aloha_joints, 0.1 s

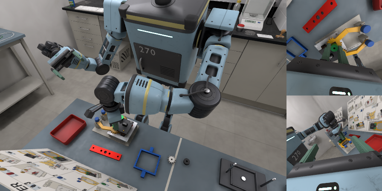R joints 30 22 30 114 -70 98 -23, 401 -288 231, 25 97 -7, 88 -26 -40, 110. L joints 95 10 -83 85 -104 93 34, 478 -8 75, 0 0 -100, -65 -76 0, 23. Torso joints 468. Base. Camera 750 276 618, -63 -34 -70, -48 88 1
[1.658, 0.172, -1.449, 1.485, -1.811, 1.626, 0.591, 0.21, 0.525, 0.381, 0.518, 1.982, -1.226, 1.714, -0.400, 1.00, 0.468, 0.000, 0.000, 0.000]

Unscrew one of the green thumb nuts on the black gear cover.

[1.632, 0.167, -1.413, 1.477, -1.838, 1.646, 1.059, 0.00, 0.526, 0.382, 0.517, 1.979, -1.226, 1.714, -0.402, 1.00, 0.468, 0.000, 0.000, 0.000]
